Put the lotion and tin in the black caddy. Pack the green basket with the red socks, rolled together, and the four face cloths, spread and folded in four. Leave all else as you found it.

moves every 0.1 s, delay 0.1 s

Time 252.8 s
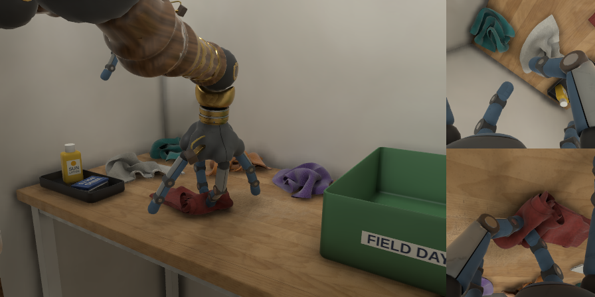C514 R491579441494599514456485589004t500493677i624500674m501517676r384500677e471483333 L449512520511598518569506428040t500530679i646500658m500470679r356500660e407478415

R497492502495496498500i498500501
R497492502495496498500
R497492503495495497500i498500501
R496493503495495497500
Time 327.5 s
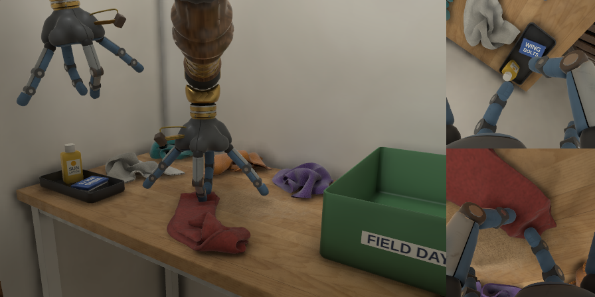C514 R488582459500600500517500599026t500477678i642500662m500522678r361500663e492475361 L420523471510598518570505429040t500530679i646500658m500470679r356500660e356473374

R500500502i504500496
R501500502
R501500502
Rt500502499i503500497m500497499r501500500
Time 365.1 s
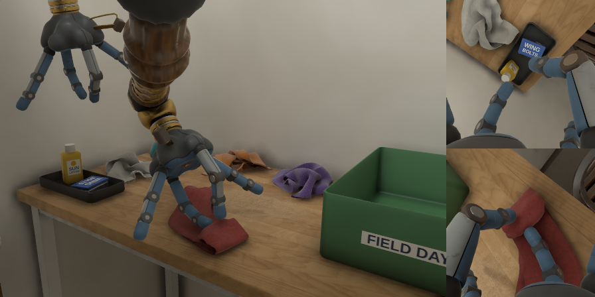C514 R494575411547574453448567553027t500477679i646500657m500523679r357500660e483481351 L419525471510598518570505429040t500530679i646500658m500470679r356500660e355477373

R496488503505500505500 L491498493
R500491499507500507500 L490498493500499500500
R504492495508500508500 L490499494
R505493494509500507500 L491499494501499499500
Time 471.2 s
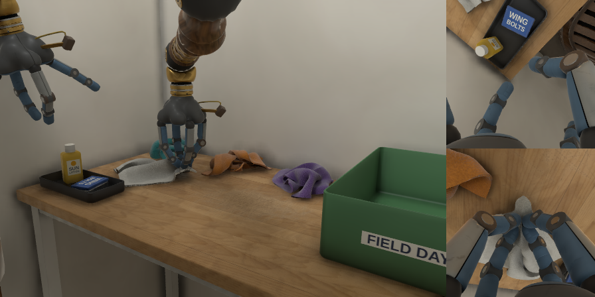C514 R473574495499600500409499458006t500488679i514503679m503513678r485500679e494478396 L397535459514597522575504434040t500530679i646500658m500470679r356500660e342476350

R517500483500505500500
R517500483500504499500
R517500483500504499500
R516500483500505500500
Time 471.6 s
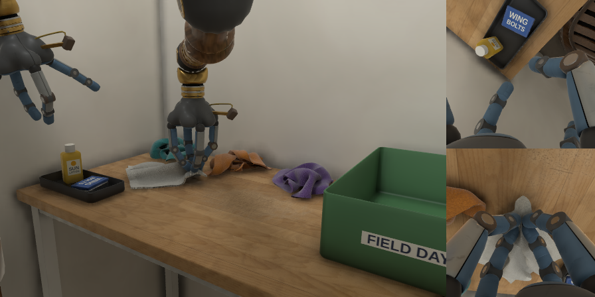C514 R481574488500600500407500464006t500488679i514503679m503513678r485500679e496482387 L397535459514597522575504434040t500530679i646500658m500470679r356500660e342476350

R517500483500505500500
R516501482499506500500
R516501481499506500500
R515500481500506499500
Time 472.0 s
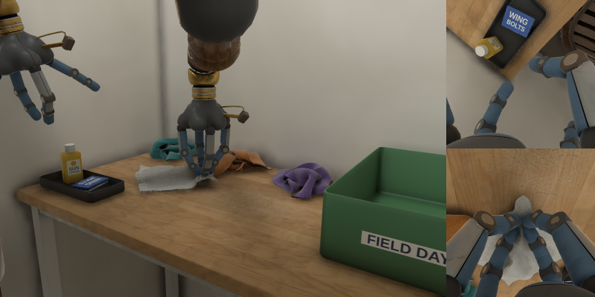C514 R488574480499600500404499472005t500488679i514503679m503513678r485500679e497486378 L397535459514597522575504434040t500530679i646500658m500470679r356500660e342476350

R514500481500506499500
R515501481500506500500
R515501481500506500500
R515500481499506499500
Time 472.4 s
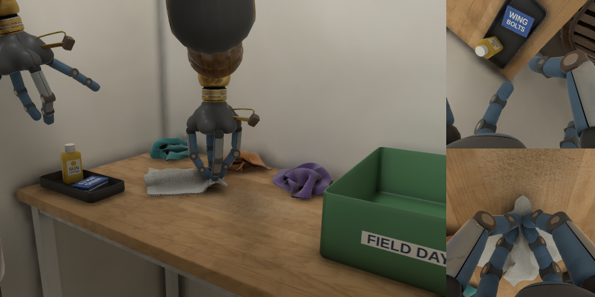C514 R494575472499600500402499481005t500488679i514503679m503513678r485500679e495490369 L397535459514597522575504434040t500530679i646500658m500470679r356500660e342476350

R514500481499506500500
R514501482500507500500
R515501481500507499500
R514500481500506499500
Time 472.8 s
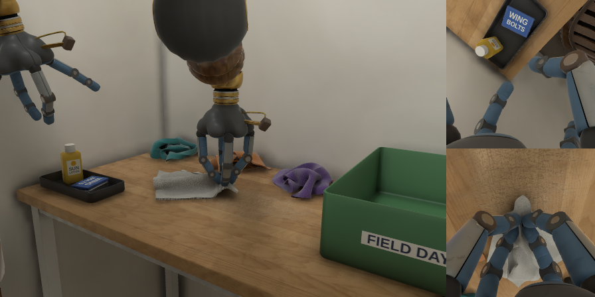C514 R500575465499600500401499489005t500488679i514503679m504513678r485500679e493492361 L397535459514597522575504434040t500530679i646500658m500470679r356500660e342476350

R513500483500506500500
R511500485500505500500
R509500488499504500500
R506500491499503500500
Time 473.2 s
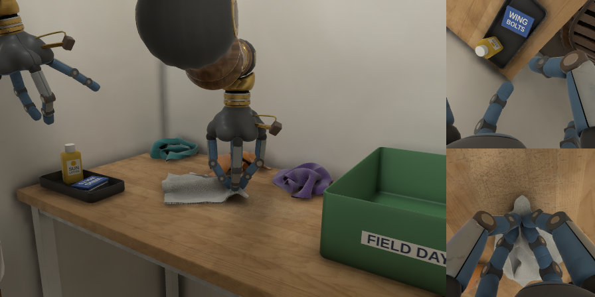C514 R507575457499600500400499499005t500488679i514503679m504512678r485500679e490493355 L397535459514597522575504434040t500530679i646500658m500470679r356500660e342476350

R504500495
hold
R500499499500500499500
R500499499
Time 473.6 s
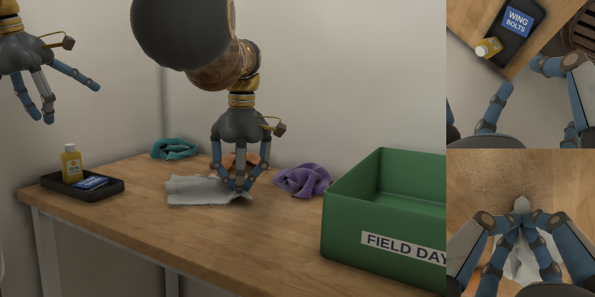C514 R509576455499600500400499502005t500488679i514503679m504512678r485500679e489493354 L397535459514597522575504434040t500530679i646500658m500470679r356500660e342476350

hold
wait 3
R499500500
hold
hold
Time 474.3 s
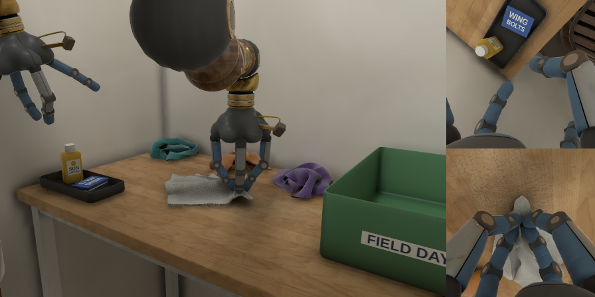C514 R509576455500600500400500502005t500488679i514503679m504512678r485500679e489493354 L397535459514597522575504434040t500530679i646500658m500470679r356500660e342476350

hold
Lt500504501i498500501m500496501r498500498
Lt500523507i490500508m500477506r507500505
Lt500547507i478500515m500449506r520500513
Lt500560501i470500518m500436501r522500514
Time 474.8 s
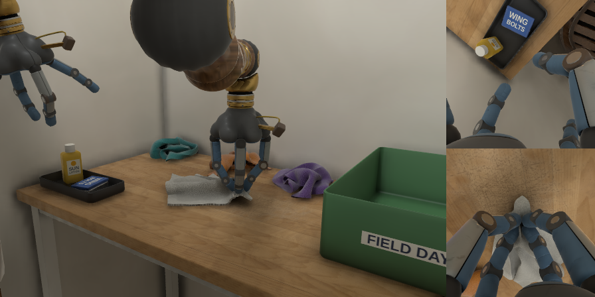C514 R509576455500600500400500502005t500488679i514503679m504512678r485500679e489493354 L397535459514597522575504434055t500538681i642500660m500463681r359500662e342476350

Lt500551495i474500514m500444494r522500510
Lt500532493
Lt500516495
Lt500508498
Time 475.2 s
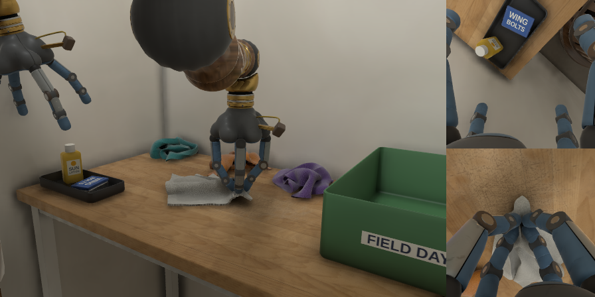C514 R509576455500600500400500502005t500488679i514503679m504512678r485500679e489493354 L397535459514597522575504434193t500606680i611500679m500393680r390500680e342476350

Li499500500
Lt500500499
R500499499500500501500 L502500499501501500500t500488500i494500500m500505500r506500500
L505500499501503501500t500486500i489500500m500511500r512500500
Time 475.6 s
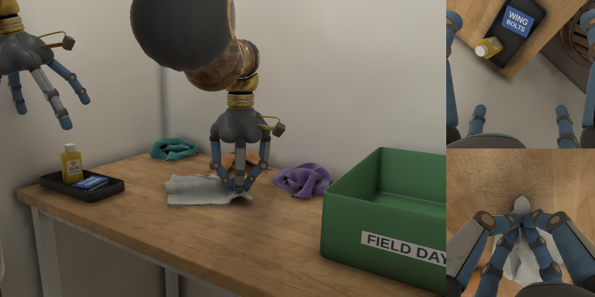C514 R509576455500600500400500502005t500488679i514503679m504512678r485500679e489493354 L397535459514597522575504434195t500610679i609500679m500391679r390500679e342476350

R501499499500500502500 L508501498500506502500t500489500i489500500m500511500r511500500
R501500499500500503500 L511501499500509502500t500493499i490500499m500510499r511500499
R501500499500501504500 L515501499500511502500t500495500i490500500m500510500r511500500
R501499499500501504500 L517502499500513503500t500495500i489500500m500511500r511500500
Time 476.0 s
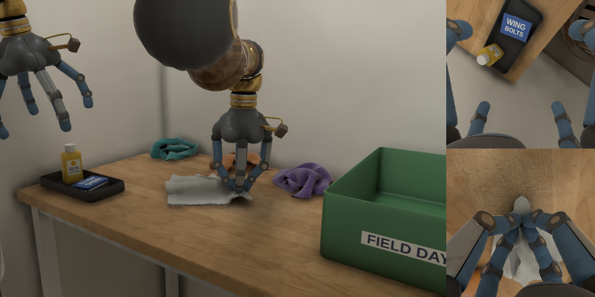C514 R509576455497600499400497502005t500488679i514503679m504512678r485500679e490493354 L400536459513597521569506428172t500596679i596500679m500404679r404500679e341477353

R501499499500500504500 L517502499500514503500t500494500i488500500m500511500r512500500
R500499499500500504500 L517501499500513503500t500493500i489500500m500511500r512500500
R500499499500500504500 L518501499500513503500t500492500i489500500m500511500r512500500
R501500499500500505500 L518502499500514503500t500492500i489500500m500511500r512500500
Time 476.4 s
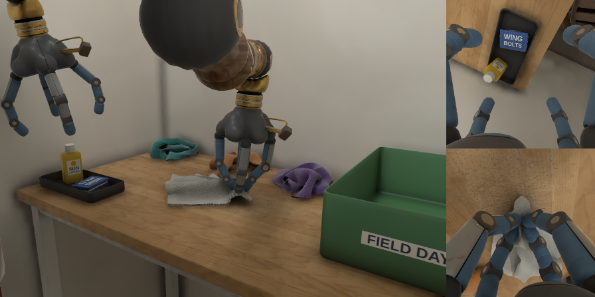C514 R509576455490599499401490502005t500488679i514503679m504513678r485500679e491493355 L409537459513597518550510414148t500587679i581500679m500419679r421500679e341481360

R501500499500500505500 L517502499501514503500t500492500i488500500m500511500r512500500
R501500499499500504500 L517502499501513503500t500491500i488500500m500512500r512500500
R501499499499500504500 L518502498500513503500t500491500i488500500m500512500r512500500
R501499499500500504500 L518502499500513503500t500491500i488500500m500512500r512500500
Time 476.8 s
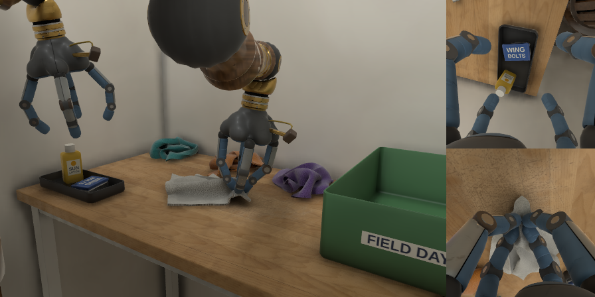C514 R509576455484599498401484502005t500488679i514503679m504513678r485500679e493493357 L416538459512598517533512406126t500577679i568500679m500431679r433500679e342484368

R500500499500500504500 L517502499500513503500t500489500i488500500m500512500r512500500e505507520
R500500499500500504500 L518501499500514503500t500488500i488500500m500513500r512500500
R501499499500500505500 L517502499500514503500t500488500i487500500m500513500r512500500
R501499499500500505500 L517502499500513503500t500488500i487500500m500513500r512500500
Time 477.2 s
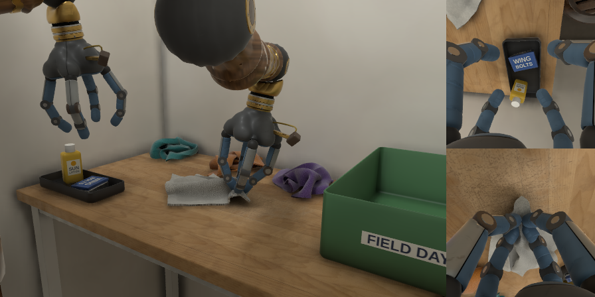C514 R509576455477597498403477502005t500488679i514503679m504513678r485500679e494492358 L425540459510599514508513401094t500562679i552500679m500448679r450500679e344487376

R501499499500500504500 L517502499500513502500t500488500i487500500m500513500r512500500
R501499499499501504500 L516503499500513502500t500488500i487500500m500513500r512500500
R501499499499501505500 L515504499500514502500t500488500i494500500m500506500r506500500
R501500499500500504500 L515505499500514502500t500488500i495500500m500505500r505500500
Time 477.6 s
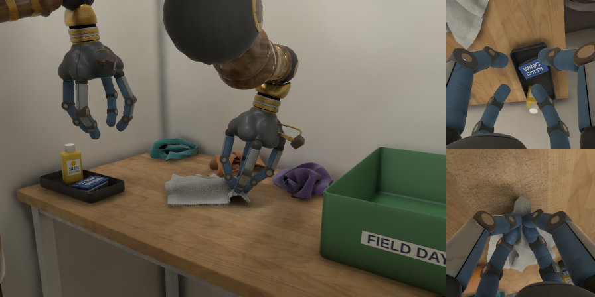C514 R509576455471596497404471503005t500488679i514503679m504513678r485500679e496492359 L433541459509599512487513402063t500546679i536500679m500464680r464500679e348489382

R500500499500500504500 L515505499500513502500t500494500i497500499m500503499r502500499
R500499499500500504500 L514505500500513502500t500495498i489500496m500512496r511500496
R500499499500500504500 L513506500500514502500t500498500i499500500m500501500r501500500
R501500499500500505500 L513507499500514502500t500498499i498500499m500502499r502500499
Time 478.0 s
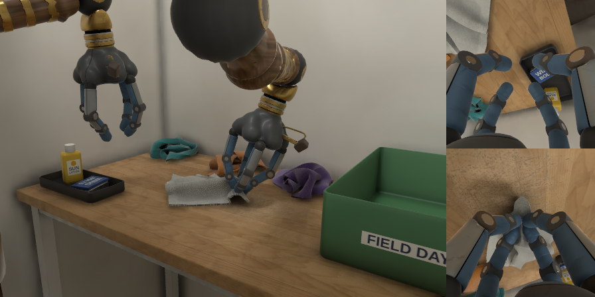C514 R509576455465594497406465503005t500488679i514503679m504513678r485501679e498491361 L439544459508599511466512407045t500536678i529500677m500471677r471500677e353491387

R501500500499500505500 L513507499499514502500t500492497i491500496m500509496r508500496
R501499499499500504500 L513507499499514501500t500497501i503500501m500497501r497500501
R500499499500500504500 L512507499500513501500t500498500i497500499m500503499r503500499
R500499499500500504500 L512507499500513501500t500503502i507500503m500493503r493500503
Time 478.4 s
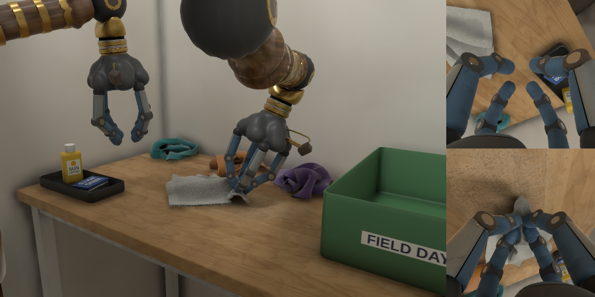C514 R510576455458591496409459503005t500488678i514503679m504513678r485501679e501490363 L445548459507599508446510416039t500531678i527500677m500473677r472500677e357493391

R500499499500500504500 L512507500499514501500t500501501
R501500499500500504500 L512508500499514501500
R501500499500500505500 L513508499500514501500
R500500499499500505500 L512508499500514502500
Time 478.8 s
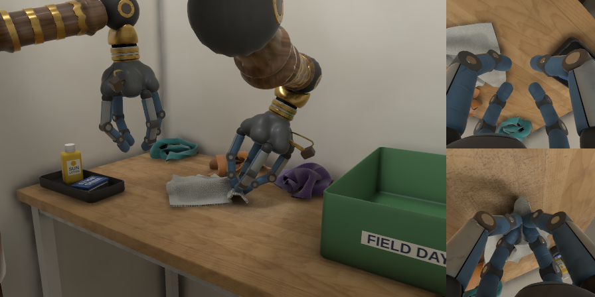C514 R510576455453588496412453503005t500489678i514503679m504513678r485501679e502490364 L451551459506600506429508430045t500533679i532500679m500468679r468500678e362494394

R500499500499500504500 L512508500499513502500i501500500m500499500
R501499499500500504500 L512507500499513501500
R500500499500500504500 L512507499500514501500
R500500499500500504500 L512507499500514501500
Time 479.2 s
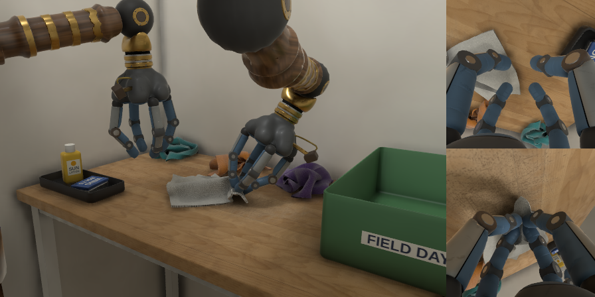C514 R510576455447585495415447503005t500489678i514503679m504513678r485501679e505489366 L456555459504600503416505447046t500533679i533500679m500467679r467500679e367494397

R500499499500500504500 L512508499500514501500
R500499499499500504500 L513508499500514501500
R500499499499500504500 L512507499499514502500
R500499499500500505500 L512507500499513502500
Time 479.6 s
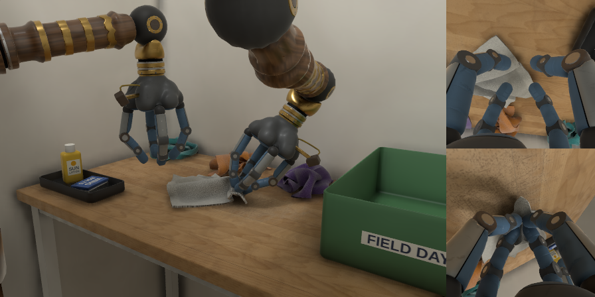C514 R510576455442581494419442504005t500489678i514503679m504513678r485501679e507487369 L462559459503600502406503467046t500533679i533500679m500467679r467500679e372495400

R500500499500500504500 L512507500500513501500
R500499500500500503500 L510507500500512501500
R500499500500500503500 L508505500500510501500
R500500499500500503500 L506503499500507500500
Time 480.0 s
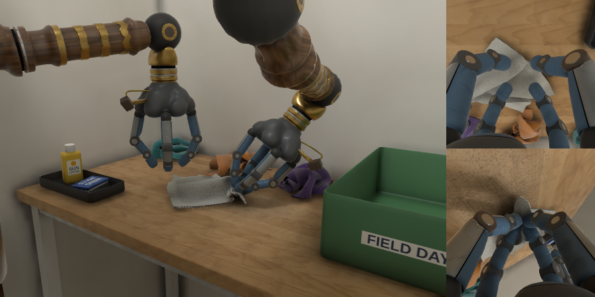C514 R510576455438578494422438504005t500489678i514504679m504513678r485501679e509486371 L467562459500600501401501484046t500533679i533500679m500467679r467500679e379495402

L504502499500504500500
L501500499500502500500
hold
hold
